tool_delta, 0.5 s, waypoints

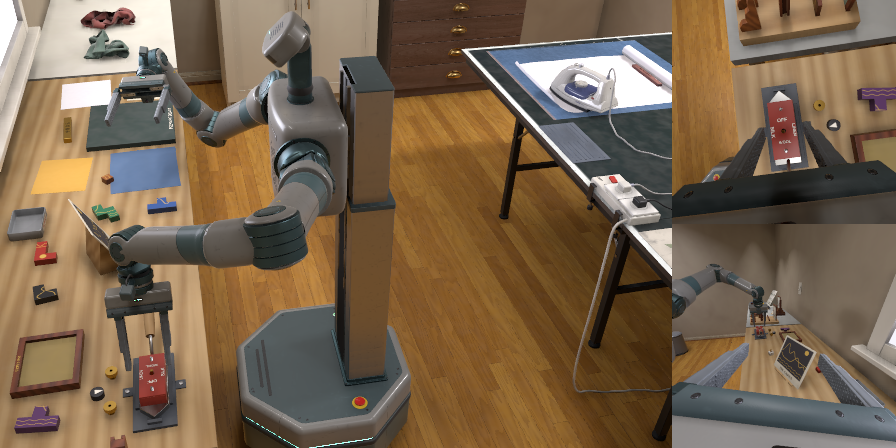R -548 934 1790, -5 23 -97, -99 11 8, 128. L -384 1127 1077, 5 96 -28, -98 -1 -22, 70. Base. Camera 2016, 0 58 81, 100 -1 0

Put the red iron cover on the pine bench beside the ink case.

R500500500500500500500 L488497544501501501500 B500500500
